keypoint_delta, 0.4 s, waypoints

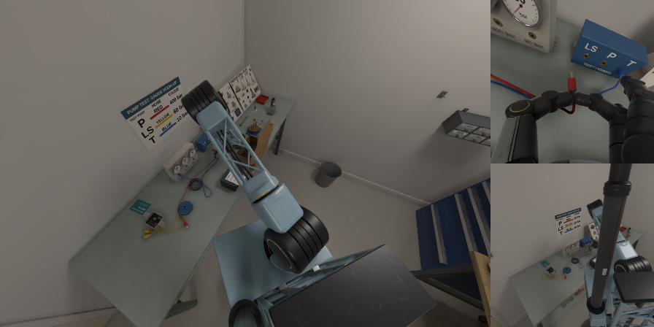R -212 913 803, -62 70 35, 28 -22 93, 1, tips 0 -12 158, 30 94 176, 0 12 161, -30 95 176. Base. Camera 987, 0 80 60, 100 0 0

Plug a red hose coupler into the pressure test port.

R488518556523502536530506524t500512493i500500500m500481488r500500500 B500500500
